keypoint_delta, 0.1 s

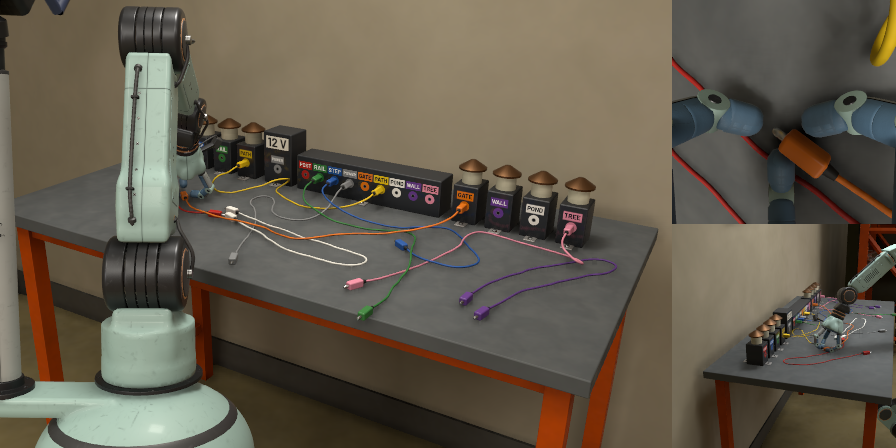R -341 577 1613, -14 88 45, 26 47 -84, 27, tips 0 -23 132, 18 10 132, -19 9 132. Base. Camera 582, 1 37 93, 100 -2 0

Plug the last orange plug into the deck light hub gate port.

R506502482503504491499496505t500505500i496499501m504500501 B500500500
